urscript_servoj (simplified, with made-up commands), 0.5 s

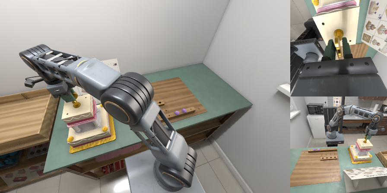R joints -43 28 66 0 86 -47, 438 354 305, 1 0 -100, 100 1 1, 22. Torso joints 457. Base. Camera 14 141 682, 63 -21 -75, -32 -95 0
servoj([-0.7548, 0.4892, 1.1517, -0.0059, 1.4982, -0.8266])
rq_move(195)
set_torso([0.457])
set_base([0.000, 0.000, 0.0000])

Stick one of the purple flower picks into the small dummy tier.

servoj([-0.7497, 0.4854, 1.0568, -0.0058, 1.5969, -0.8278])
